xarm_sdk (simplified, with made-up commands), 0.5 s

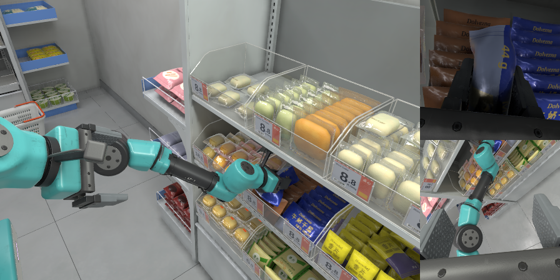R 407 -251 506, 81 15 -56, -26 -77 -58, 94. L 962 -116 121, 89 -7 -45, -5 -100 6, 39. Camera 334 -679 839, 43 70 -57, 85 -52 0
right.set_servo_cartesian([407.4, -250.6, 505.7, -134.4, -36.1, -49.5])
right.set_gripper_position(850)
left.set_servo_cartesian([961.8, -115.8, 120.7, 172.5, -63.1, 4.2])
left.set_gripper_position(349)

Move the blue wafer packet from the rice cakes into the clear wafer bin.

right.set_servo_cartesian([407.4, -250.7, 505.6, -134.3, -36.1, -49.4])
left.set_servo_cartesian([979.7, -116.5, 100.2, 172.4, -64.6, 3.5])
left.set_gripper_position(345)
